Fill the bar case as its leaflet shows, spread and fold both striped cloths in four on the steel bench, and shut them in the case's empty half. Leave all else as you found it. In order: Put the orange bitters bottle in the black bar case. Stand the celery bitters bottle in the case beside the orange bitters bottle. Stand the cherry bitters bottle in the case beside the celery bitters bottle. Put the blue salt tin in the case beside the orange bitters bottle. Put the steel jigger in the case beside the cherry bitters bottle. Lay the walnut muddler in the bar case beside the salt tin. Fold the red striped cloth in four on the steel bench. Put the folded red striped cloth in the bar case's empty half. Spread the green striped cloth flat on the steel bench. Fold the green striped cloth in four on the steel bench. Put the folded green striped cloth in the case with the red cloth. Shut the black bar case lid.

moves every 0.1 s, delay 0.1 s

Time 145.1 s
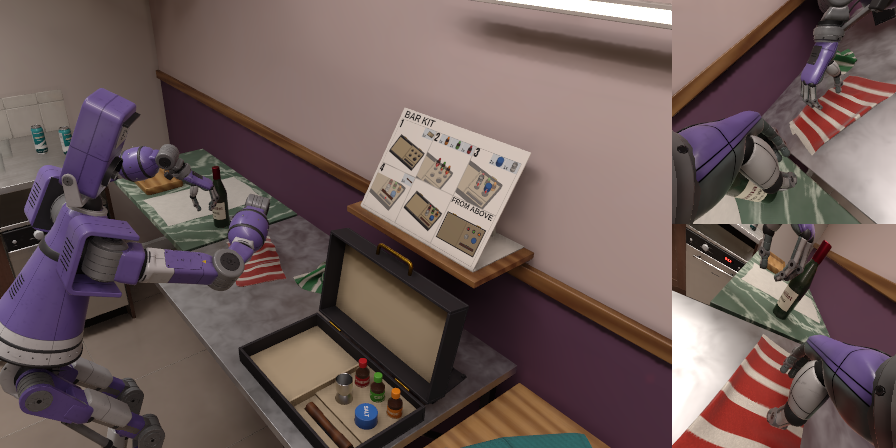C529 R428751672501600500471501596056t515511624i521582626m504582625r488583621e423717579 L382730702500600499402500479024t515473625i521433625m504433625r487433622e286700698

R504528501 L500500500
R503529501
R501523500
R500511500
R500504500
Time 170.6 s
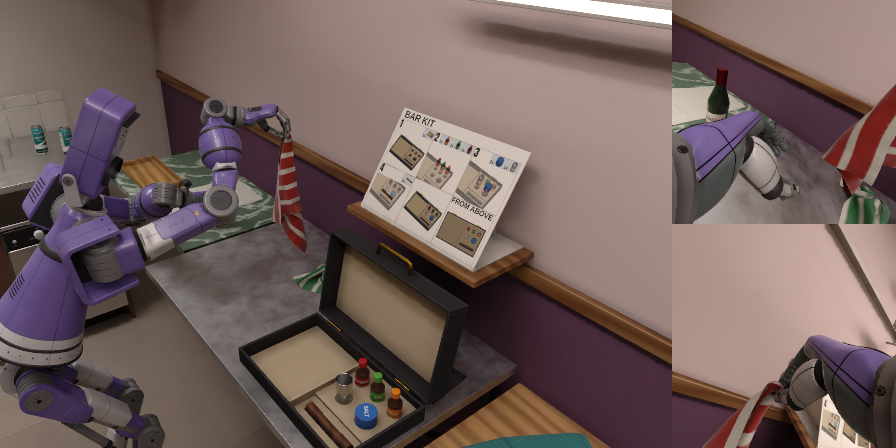C529 R461645660561577519574436523000t514537625i519550625m504550626r488547622e424671587 L412716665580559491489500401046t515484625i521423625m504422625r487422622e322727686

hold
hold
R501500499500504500500 L502500496501499498500t500504500i500496500m500496500r500496500
R501501498500508500500 L504500491503499497500t500508500i500492500m500492500r500492500
R501502496500512500500 L506501486505498495500
R502503495500515500500e491491509 L508500482506497493500e515506490
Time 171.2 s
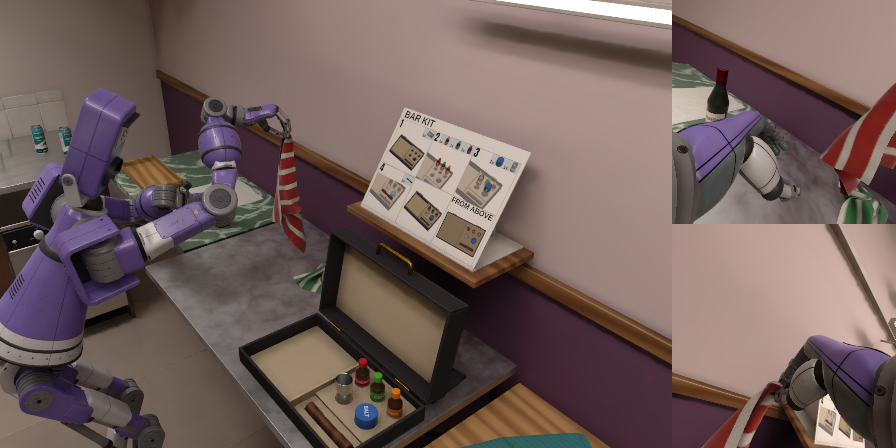C529 R462645659562577515575436517000t514537625i519550625m504550626r488547622e422670589 L413716663582557494490503401056t515489625i521417625m504417625r487417622e325729684

R503503495500517500500 L509501480506497492500e517506489
R503502495500517500500 L510501480507497492500e517506488
R503503495500517500500 L510501480507497492500e517507486
R503502495500517500500 L509500479507497492500e517506485
R503503495499517500500 L509501479507497492500
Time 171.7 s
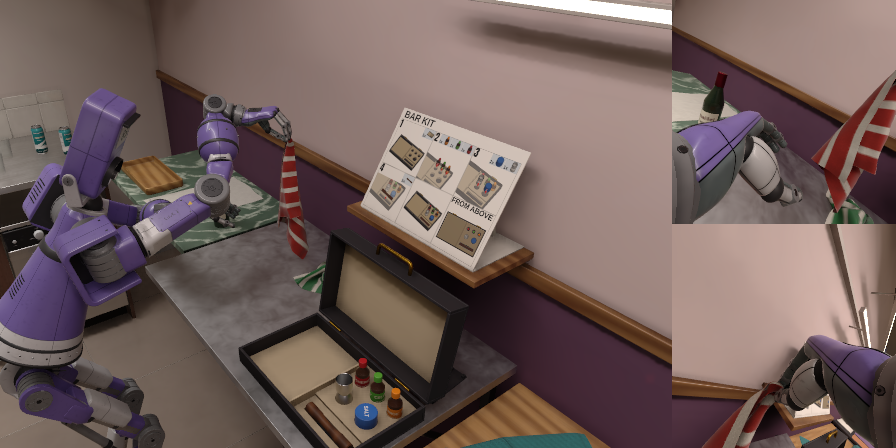C529 R463646655564577496577436494000t514537624i519550625m504550626r488547622e415665596 L418716653589545505497516401062t515491625i521415625m504415625r487414622e334732677

R503502495499517499500e481486513 L509500480507497492500e514511481
R503503495500517500500e479484513 L510501480507497492500e511516476
R503502494500516500500e475485515 L509501481507497492500e509517474
R502502496500513500500e474489516 L507501484505498494500e506514479
R501501497500510499500 L505501488504498496500e504511484
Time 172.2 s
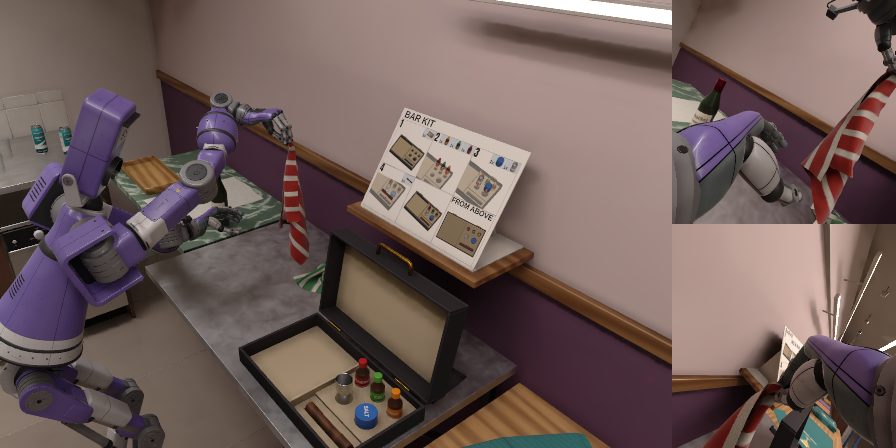C529 R465648652559577477572436472000t514537624i519550625m504550626r488547622e403658604 L423716643594531515506528404062t515491625i521415625m504415625r487414622e340739666

L503500494502499497500
hold
R501500500500500500500
L500500500
hold
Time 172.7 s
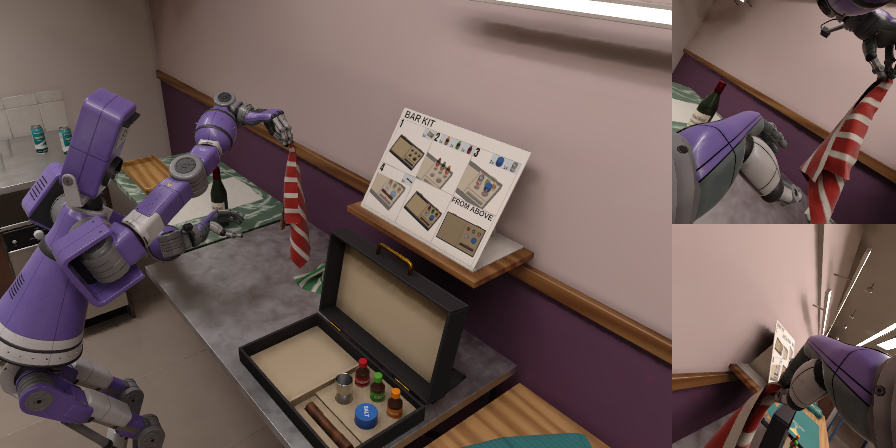C529 R465648651558577473569436467000t514537624i519550625m504550626r488547622e400657606 L424716641595527517508530405062t515491625i521415625m504415625r487414622e340741664

hold
hold
hold
hold
hold
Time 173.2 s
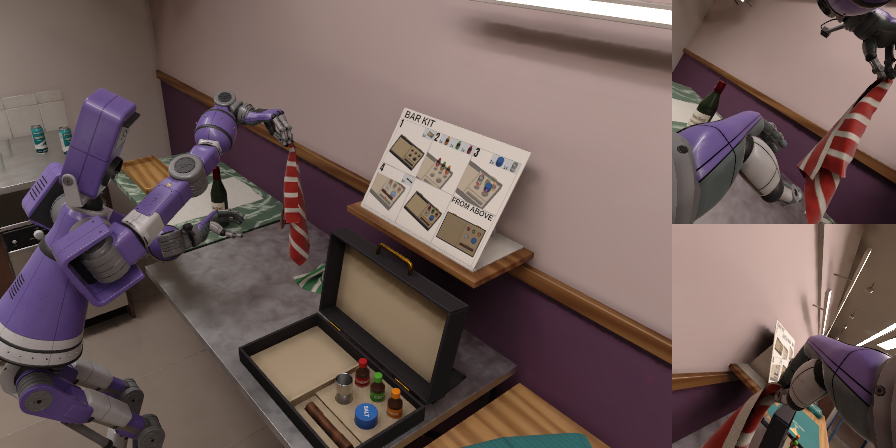C529 R465648651558577473569436467000t514537624i519550625m504550626r488547622e400657606 L424715641595527517508530405062t515491625i521415625m504415625r487414622e340741664

hold
hold
hold
hold
hold
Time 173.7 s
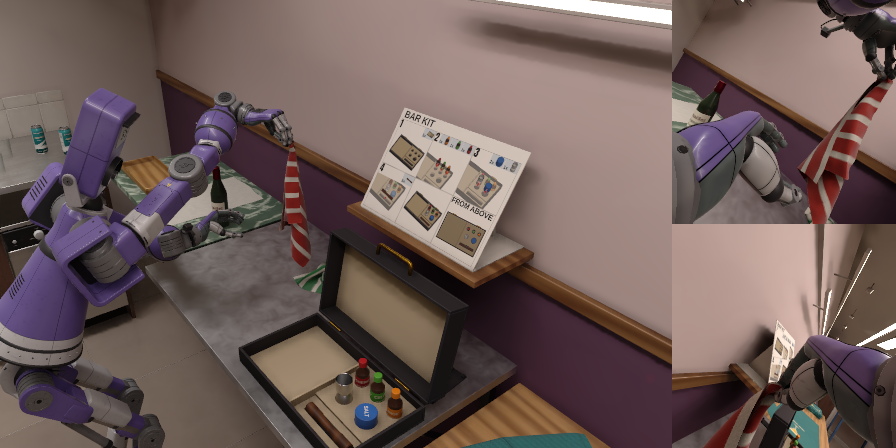C529 R465648651558577473569436467000t514537624i519550625m504550626r488547622e400657606 L424715641595527517508530405062t515491625i521415625m504415625r487414622e340740664

L508500499501497501500
L517500499503492501500
L528501498504487501500e525501470
L534503498504484502500e530498463
L537503499505483503500e536485467
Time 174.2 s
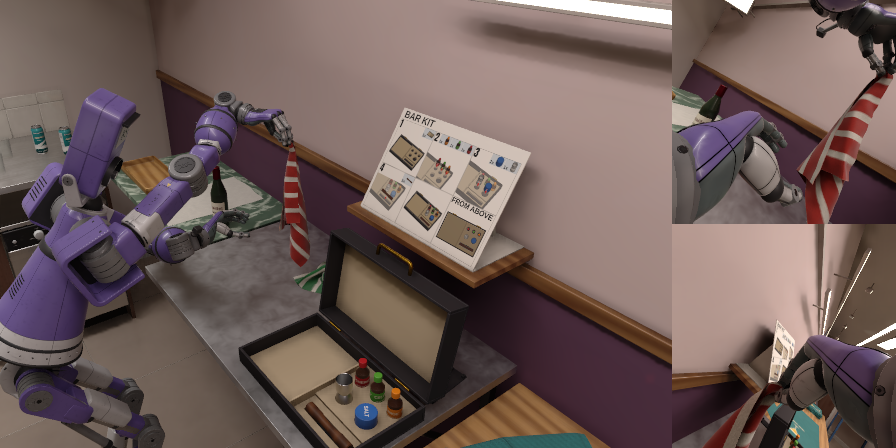C529 R465648651558577473569436467000t514537624i519550625m504550626r488547622e400657606 L432716641591528530520534408062t515491625i521415625m504415625r487414622e350740653

L537503500505483502500e539472475
L532504505504486501500e533469484
L529505510502488501500e527470487
L525507515500491501500e520475490
L523507516500492501500e516479489
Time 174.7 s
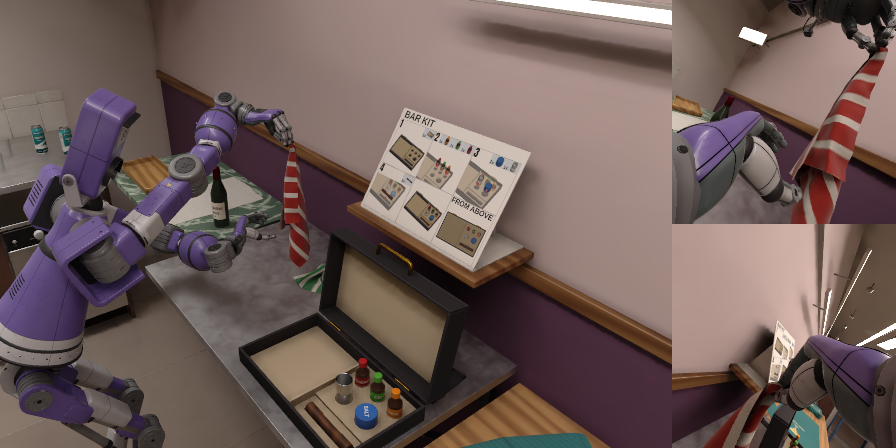C529 R465648651558577473569436467000t514537624i519550625m504550626r488547622e400657606 L449718645579527555542541419062t515492625i521415625m504415625r487414622e366726644

L518506513500494500500e512485490
L512504509499496500500e508489492
L506503505
L502501502
hold
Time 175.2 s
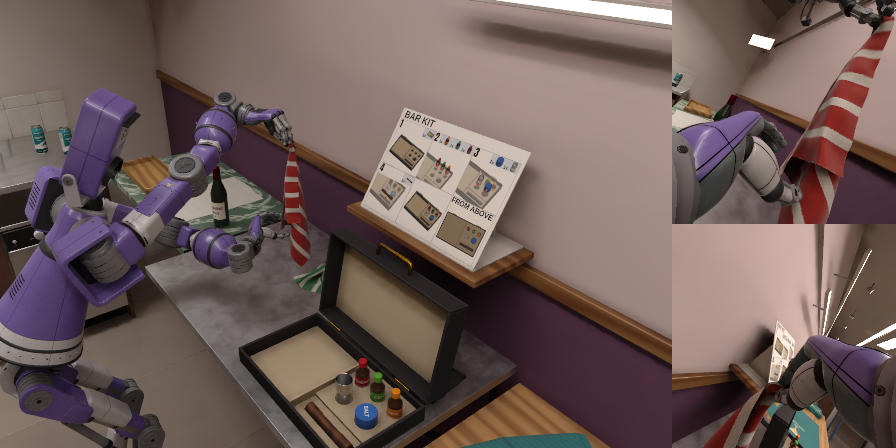C529 R465648651558577473569436467000t514537624i519550625m504550626r488547622e400657606 L456720650574527561549540423062t515492625i521415625m504415625r487414622e370721640

hold
hold
hold
hold
hold
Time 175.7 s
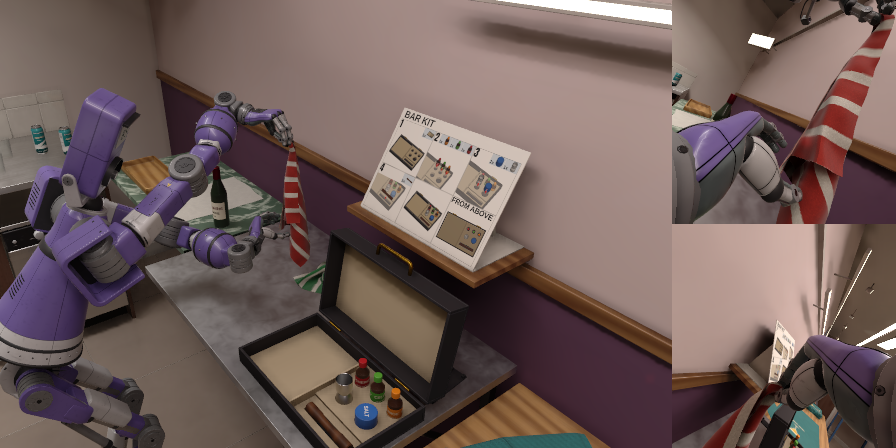C529 R465648651558577473569436467000t514537624i519550625m504550626r488547622e400657606 L456721650574528561548540422062t515492625i521415625m504415625r487414622e370721640

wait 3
Lt500497500i500501500m500501500r500501500
Lt500494500i500505500m500505500r500505500
Lt500494500
Lt500495500i500505500m500505500r500505500
Lt500496500i500505500m500505500r500505500
Lt500497500i500505500m500505500r500505500
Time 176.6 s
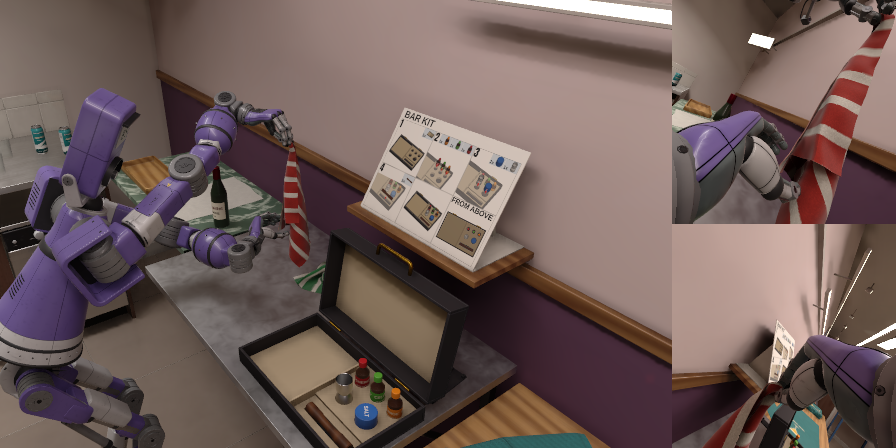C529 R465648651558577473569436467000t514537624i519550625m504550626r488547622e400657606 L456721650574528561548540422050t515485625i521420625m504420625r487420622e370721640

Lt500496500i500505500m500505500r500505500
Lt500496500i500505500m500505500r500505500
Lt500496500i500505500m500505500r500505500
Lt500496500i500505500m500505500r500505500
Lt500496500i500505500m500505500r500505500
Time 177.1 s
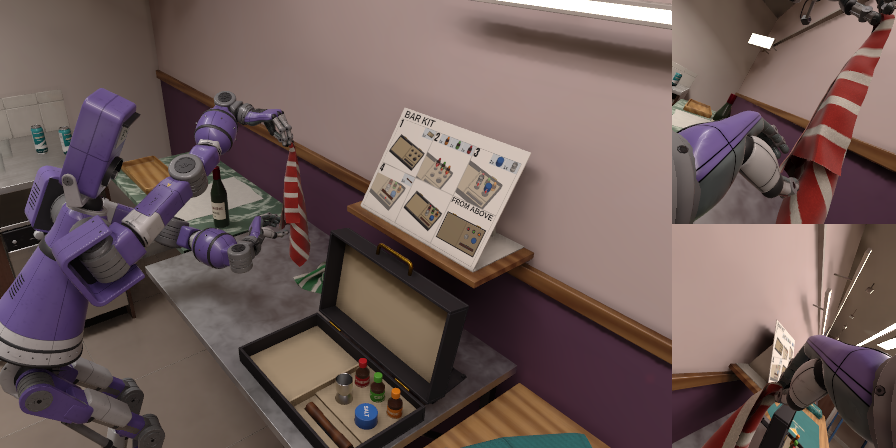C529 R465648651558577473569436467000t514537624i519550625m504550626r488547622e400657606 L456721650574528561548540422036t515480625i521428625m504428625r487428622e370721640

Lt500495500i500505500m500505500r500505500
Lt500495500i500505500m500505500r500505500
Lt500495500i500505500m500505500r500505500
Lt500495500i500505500m500505500r500505500
Lt500495500i500505500m500505500r500505500
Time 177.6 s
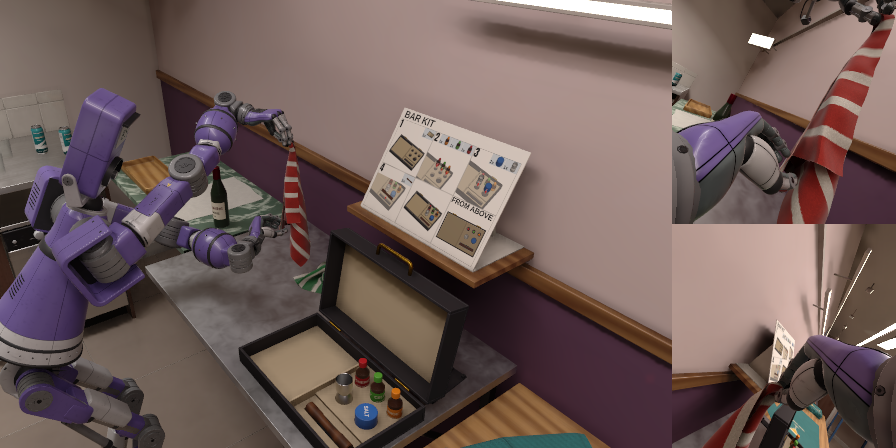C529 R465648651558577473569436467000t514537624i519550625m504550626r488547622e400657606 L456721650574528561548540422022t515473625i521436625m504436625r487435622e370721640

Lt500495500i500505500m500505500r500505500
Lt499495500i500505500m500505500r500505500
Lt499495500i500505500m500505500r500505500
Lt500494500i500506500m500505500r500506500
Lt500494500i500506500m500505500r500506500
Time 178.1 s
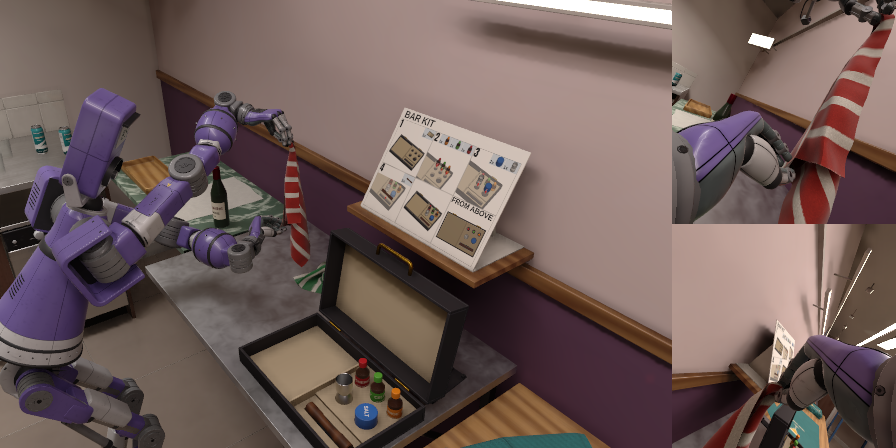C529 R465648651558577473569436467000t514537624i519550625m504550626r488547622e400657606 L456721650574528561548540422007t515465625i521444626m504444625r487443622e370721640

Lt500494500i500506500m500505500r500506500
Lt500494500i500506499m500505500r500506500
Lt500493499i500506498m500505500r500505500
Lt500491499m500505500
Lt501490497i499507498m500503499
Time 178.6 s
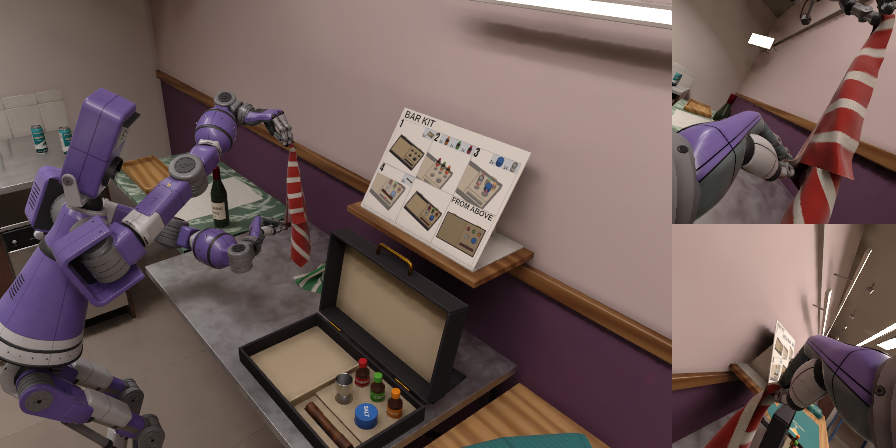C529 R465648651558577473569436467000t514537624i519550625m504550626r488547622e400657606 L456721650574528561548540422000t515462626i521448626m504450626r487452622e370721640

Lt502481493i499512496m500505497
Lt503472489i498518493m501509495
Lt503471489
hold
hold
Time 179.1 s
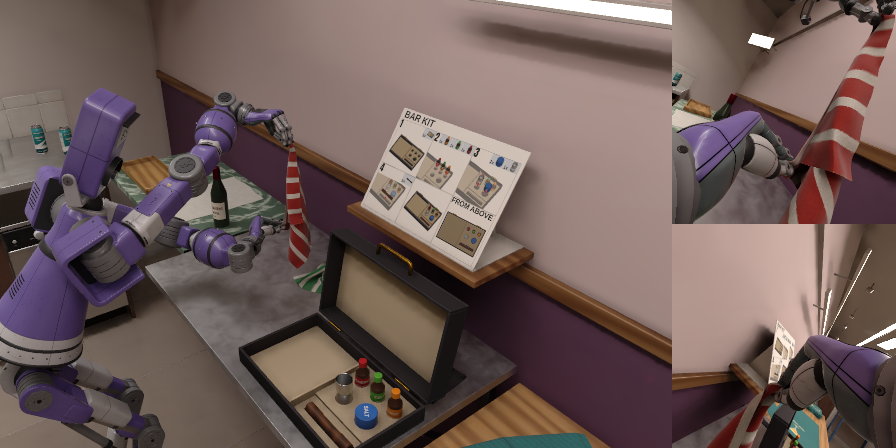C529 R465648651558577473569436467000t514537624i519550625m504550626r488547622e400657606 L456721650574528561548540422000t514459626i522448626m504450626r487453622e370721640

hold
hold
hold
hold
hold
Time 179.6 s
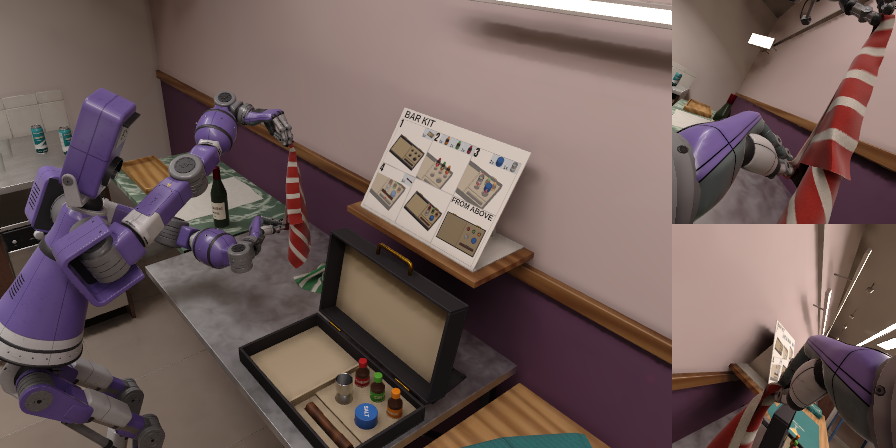C529 R465648651558577473569436467000t514537624i519550625m504550626r488547622e400657606 L456721650574528561548540422000t514459626i522448626m504450626r487453622e370721640

hold
hold
hold
R502503502500497500500 L496497508501502503500
R505506505500494501500 L491493517503504506500
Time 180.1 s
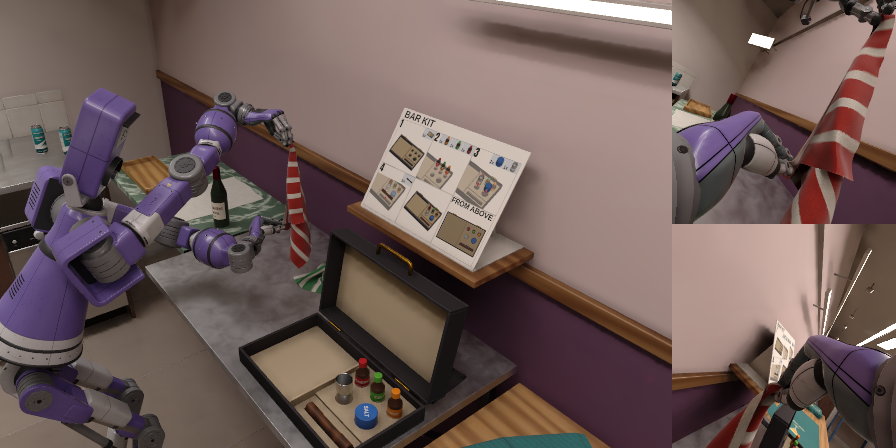C529 R465648651558577473570436468000t514537624i519550625m504550626r488547622e401658605 L456720651574528561548541422000t514459626i522448626m504450626r487453622e369721642

R509510509500490501500e520504486 L486490529504506510500e485496547
R511513512500487501500e523503482 L482487536505508513500e479490557
R511515511500485502500e524505481 L480485539505510514500e473488558
R511515512500485502500e522508483 L481485540505510515500e469487553
R511515511500485501500 L483485541505510515500e468485548
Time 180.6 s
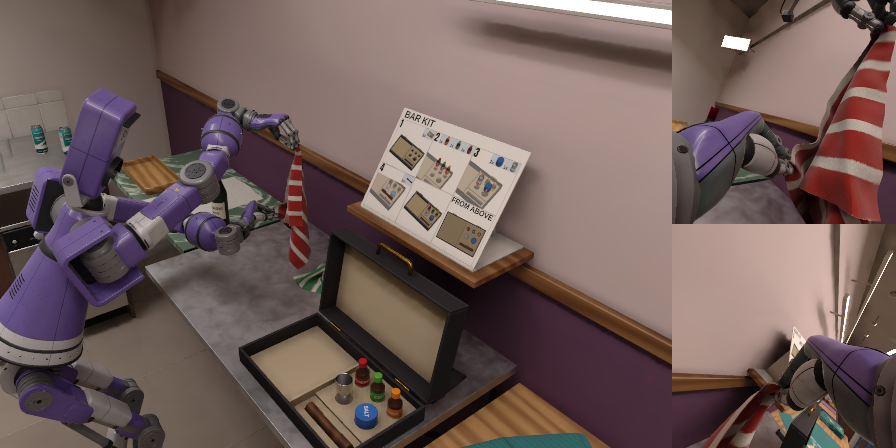C529 R470654657561578486576437484000t514537624i519550625m504550626r488547622e412661597 L447715667575539553527555421000t514459626i522448626m504450626r487453622e357717669

R511515511500485501500 L485484540505509514500e467482543
R512516511500485502500 L488484539505509514500e467480538
R511515510501485502500 L490482540505510514500e467478533
R511517510501485502500 L493481541505510515500e468476530
R510518510500485501500 L496480541505510514500e471475525
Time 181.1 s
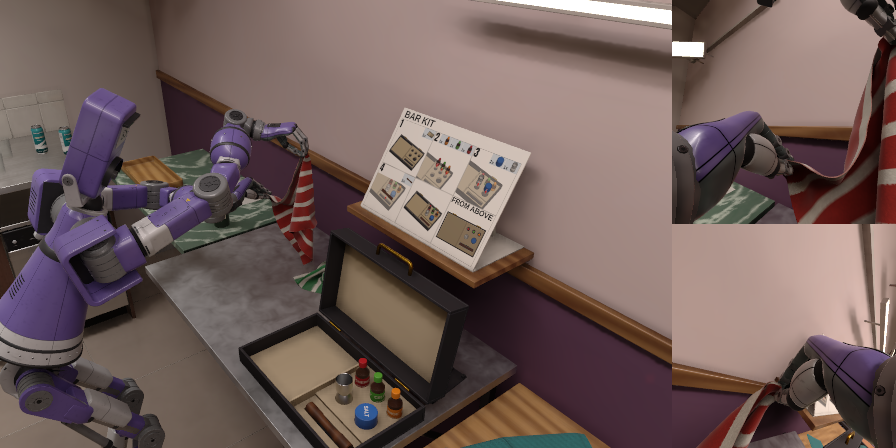C529 R476663663561579502579439505000t514537624i519550625m504551626r488547622e421667589 L440707688571555544497565424000t514459626i522448626m504450626r487453622e340706688

R510518509500485501500 L499480540505510514500e474474520
R510518508500485501500 L501479541505510514500
R510518508500485501500 L503478542505510515500
R510520509500485501500 L504479542505510515500
R510519508500485502500 L505479542505510514500
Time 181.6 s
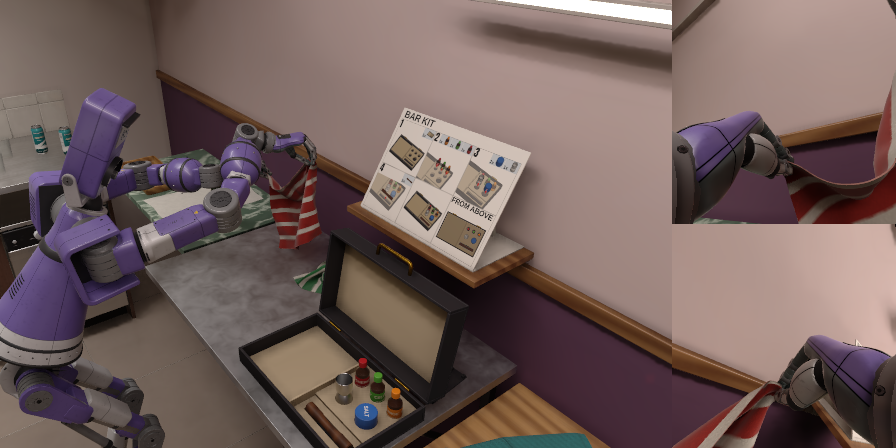C529 R481672669557580518576441526000t514537624i519550625m504550626r488547622e428675582 L440697709562569538466567434000t513459626i522448626m504450627r487453622e330693696

R510518508500486502500 L505480541505510514500
R510519508501485501500 L505479542505510515500e501471500
R509519508501486501500 L505480540505510514500e505471497
R508515506500488501500 L504483533504508511500e508477496
R506511505500491501500 L503487524504506508500e509484496
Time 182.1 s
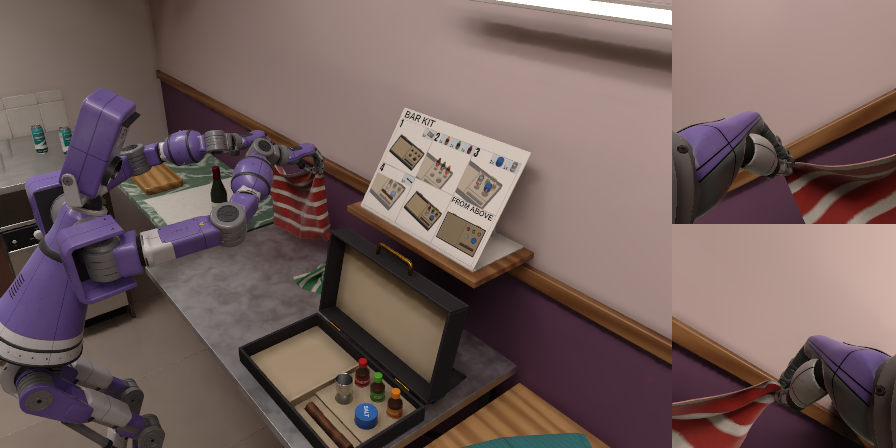C529 R486682674548582531568442545000t514537624i519551625m504550626r488547622e431681577 L442686730549580534439560448000t513459626i522449626m504450627r487453622e330679695

R503507503 L502495512e506493497
hold
hold
L500504500
R500499500500499500500
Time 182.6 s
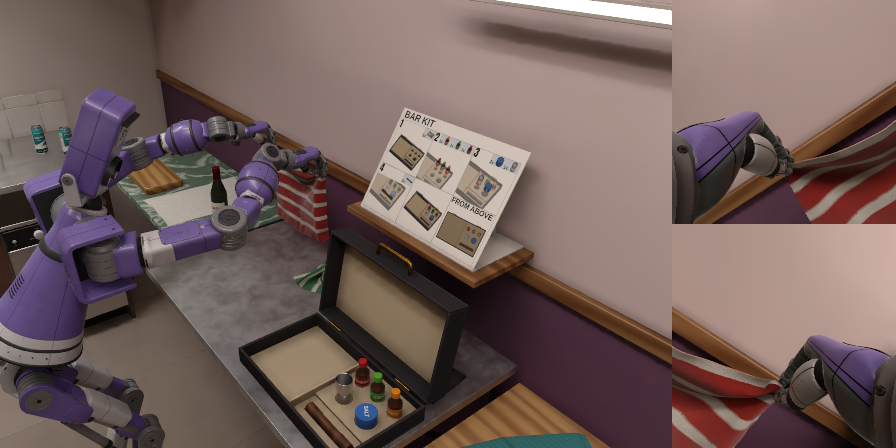C529 R487684675546582534566443549000t514537624i519551625m504550626r488547622e431682576 L442684734547582534434558451000t513459626i522449626m504450627r487453622e332677695

R500499500
R500500500500500500500
R500500500
hold
hold
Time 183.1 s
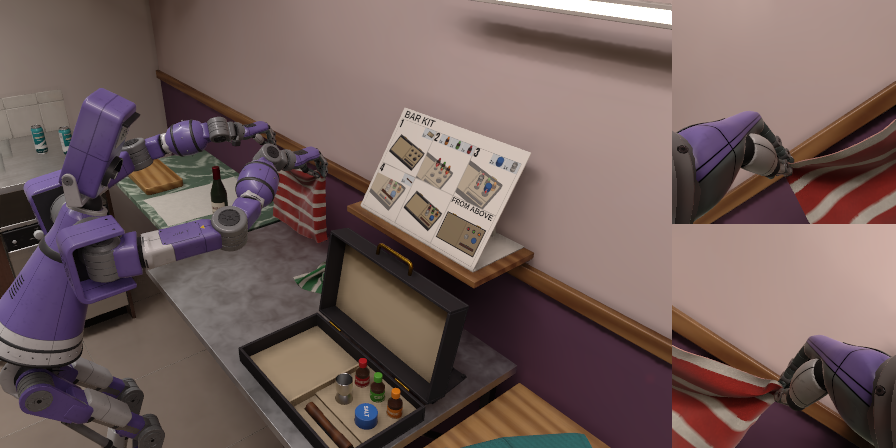C529 R487684675546582534566443549000t514537624i519551625m504550626r488547622e431682576 L442684734547581535435558451000t513459626i522449626m504450627r487453622e332677695

hold
hold
hold
hold
hold
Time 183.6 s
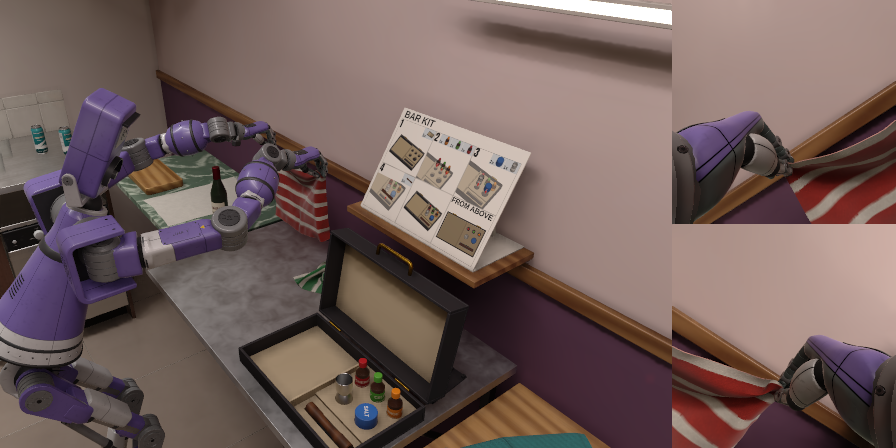C529 R487684675546582534566443549000t514537624i519551625m504550626r488547622e431682576 L442684734547581535435558451000t513459626i522449626m504450627r487453622e332677695

hold
R497511498 L497511498500500501500
R494523495 L494523496
R489538491 L488537492
R483544487500499500500 L483543488499500500500
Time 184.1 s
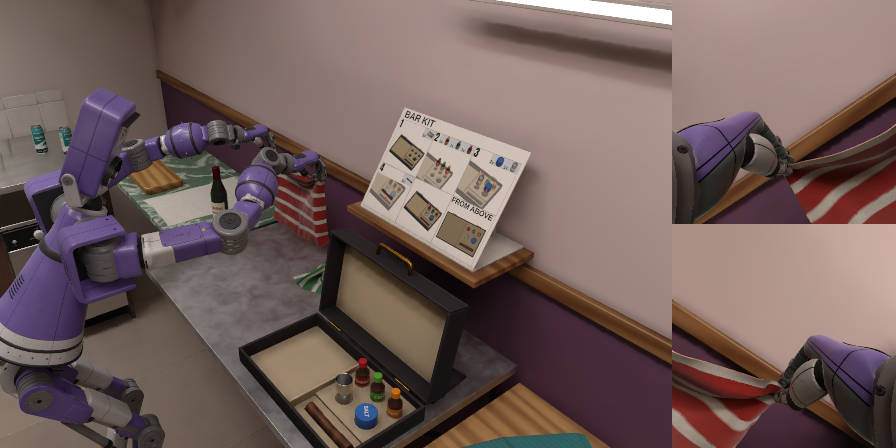C529 R485690673546582534566443549000t514537624i519551625m504550626r488547622e433688572 L441690733546582535434557451000t513459626i522449626m504450627r487453622e328682697

R477546483 L476545483
R472543479 L472543479e468520508
R470540478 L470541478e469517506
R470540478 L470541478e470518504
R470542478 L470542478e472519502
